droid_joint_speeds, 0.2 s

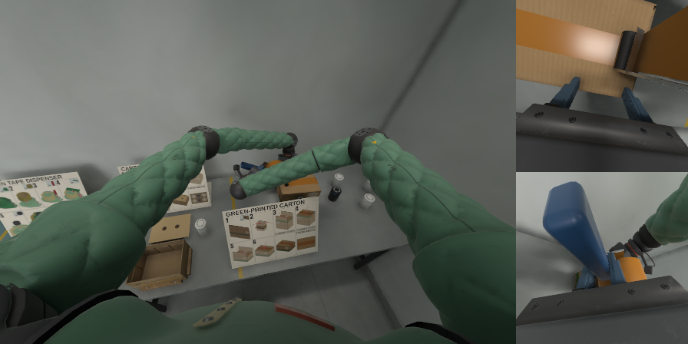R joints 77 10 -120 98 9 -106 -119, 773 51 1010, 89 -36 -27, 8 -46 88, 22. L joints 74 3 -107 52 101 -74 -122, 858 -108 898, -25 -5 -97, -19 98 0, 77. Torso joints 915. Base. Camera 144 7 1673, 67 6 -74, 9 -100 0

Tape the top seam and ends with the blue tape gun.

[-0.05, -0.21, 0.07, -0.13, 0.05, -0.08, -0.04, 1.00, 0.00, 0.00, 0.00, 0.00, 0.00, 0.00, 0.00, 0.29, 0.000, 0.000, 0.000, 0.00]
